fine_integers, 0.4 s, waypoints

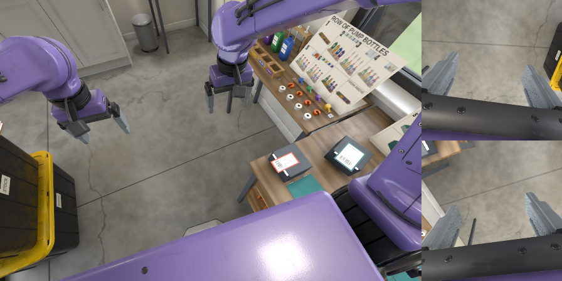R 442 -170 333, 0 0 -100, 0 100 0, 94. L 443 170 332, -1 0 -100, 0 100 0, 94. Base. Head -17 60. Camera 116 -19 736, 48 -15 -87, -30 -96 0
44225,-17048,33293,14,-31381,-7,9400,44301,16983,33219,23,-31362,37,9400,0,0,0,-3002,10481

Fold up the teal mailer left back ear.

43987,-17122,33369,15,-31409,-22,9400,44114,16818,33346,15,-31391,21,9400,-44,-2,-1923,-3004,10483
